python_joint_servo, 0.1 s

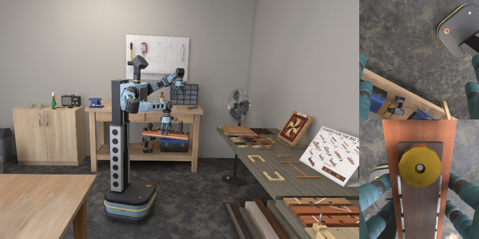R joints 68 66 -78 124 -102 88 -27, 392 -236 135, 0 0 -100, -10 -99 0, 51, tips 19 -33 130, 19 34 131, -19 34 131, -19 -33 131. L joints 116 62 -85 113 113 -110 105, 390 246 386, 0 0 -100, -65 -76 0, 112, tips 18 66 131, 19 -66 131, -19 -66 131, -19 66 131. Torso joints 713. Base. Camera 854 -2095 660, -19 96 -21, 98 20 4
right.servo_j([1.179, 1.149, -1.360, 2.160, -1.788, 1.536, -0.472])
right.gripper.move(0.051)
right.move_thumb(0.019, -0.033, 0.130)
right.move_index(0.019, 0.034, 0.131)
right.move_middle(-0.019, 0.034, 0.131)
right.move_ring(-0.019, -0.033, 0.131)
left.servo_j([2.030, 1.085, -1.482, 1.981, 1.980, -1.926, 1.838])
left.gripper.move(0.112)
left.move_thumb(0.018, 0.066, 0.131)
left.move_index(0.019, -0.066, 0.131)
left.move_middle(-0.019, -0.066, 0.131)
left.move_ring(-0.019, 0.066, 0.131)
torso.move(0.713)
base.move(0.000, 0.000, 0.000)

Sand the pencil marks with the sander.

right.servo_j([1.184, 1.191, -1.338, 2.212, -1.763, 1.553, -0.350])
right.gripper.move(0.036)
right.move_thumb(0.019, -0.004, 0.120)
right.move_index(0.019, -0.010, 0.111)
right.move_middle(-0.019, -0.011, 0.111)
right.move_ring(-0.019, 0.011, 0.111)
left.servo_j([2.030, 1.090, -1.482, 1.986, 1.981, -1.925, 1.838])
left.gripper.move(0.111)
